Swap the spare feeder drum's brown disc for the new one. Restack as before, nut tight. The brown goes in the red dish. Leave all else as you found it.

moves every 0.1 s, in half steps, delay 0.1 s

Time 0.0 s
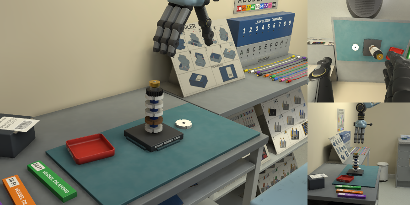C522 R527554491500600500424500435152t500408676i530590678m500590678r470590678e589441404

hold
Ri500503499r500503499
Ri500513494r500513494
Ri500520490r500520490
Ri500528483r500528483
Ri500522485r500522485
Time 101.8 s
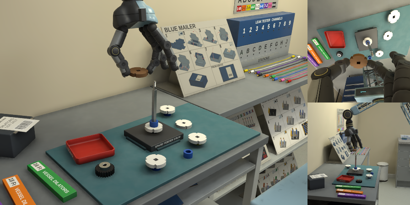C522 R487568470507598483594499534048t500463675i530595676m500534678r470595676e567451421

R400516449514554505500
R406532451516554503500
R416554456516554501500
R433578466516554499500e443520487
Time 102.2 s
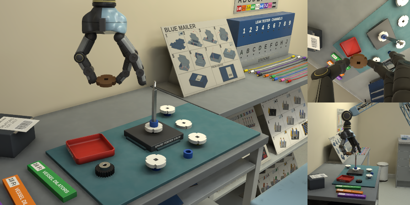C522 R467575461501600492600499494048t500463675i530595676m500534678r470595676e557453416

R452596474516550499500
R475604486510532501500e435526484
R491602493e436526478
R500588500e442526477
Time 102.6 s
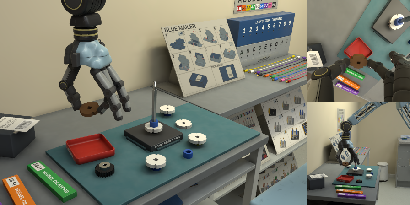C522 R460593457500600499595499470048t500463675i530595676m500534678r470595676e547458414

R502572502e450524479
R502550500e463518483
R502532500e477512490
R502514502502500500500
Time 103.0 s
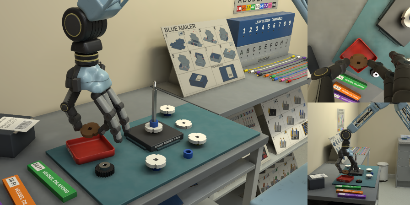C522 R460606457500600499596500471048t500463675i530595676m500534678r470595676e536463411

R502504500
hold
hold
R500484500e499496486
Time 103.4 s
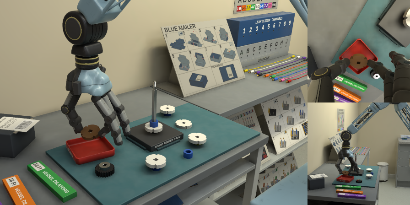C522 R460607457500600500596500471048t500463675i530595676m500534678r470595676e535463410

R498472498500494500500e502490476
R497476494500464500500e507492491
R498492498500434500500
R498502500500416500500
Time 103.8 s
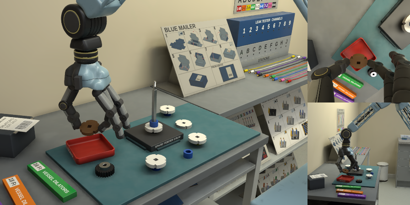C522 R460603457500600500599500487048t500463675i530595676m500534678r470595676e535462407

R498502498500414500500
R498502496500414500500
R498504498500414502500
R500504498500414502500
